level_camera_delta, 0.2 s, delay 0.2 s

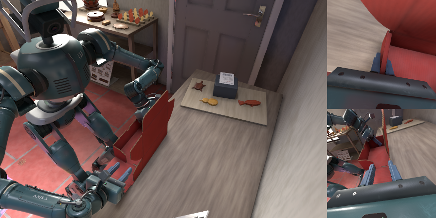R -129 644 420, 38 32 87, 91 1 -41, 38. L -17 716 689, 50 83 -26, -46 0 -89, 9. Base. Camera 742, 1 66 75, 100 -2 0

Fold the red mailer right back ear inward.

R525513480484499508462 L501503500499500499491 B500500500
